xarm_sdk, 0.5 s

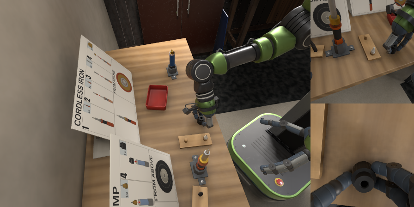R 492 -271 21, -1 0 -100, -17 -99 0, 23, tips 0 -20 145, 12 20 146, -12 19 147. L 459 -58 167, 55 -61 -57, -75 -66 0, 126, tips 0 75 145, 12 -74 147, -12 -74 147. Camera 786 -54 682, -23 -50 -84, -84 53 -9
right.set_servo_cartesian([491.5, -270.7, 20.9, 179.9, 0.4, -9.9])
right.set_gripper_position(152)
right.move_thumb(0.0, -20.0, 144.7)
right.move_index(11.5, 20.2, 146.4)
right.move_middle(-11.5, 19.0, 146.8)
left.set_servo_cartesian([458.6, -57.9, 167.4, -179.9, -55.1, -48.4])
left.set_gripper_position(850)
left.move_thumb(0.0, 75.2, 145.4)
left.move_index(11.5, -74.1, 146.5)
left.move_middle(-11.5, -74.1, 146.5)

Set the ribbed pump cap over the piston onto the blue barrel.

right.set_servo_cartesian([492.4, -271.1, 31.2, 179.9, 0.4, -9.9])
right.set_gripper_position(54)
right.move_thumb(0.0, -10.5, 141.6)
right.move_index(11.5, 12.7, 143.8)
right.move_middle(-11.5, 9.3, 143.9)
left.set_servo_cartesian([458.8, -57.6, 177.9, -180.0, -55.1, -48.4])
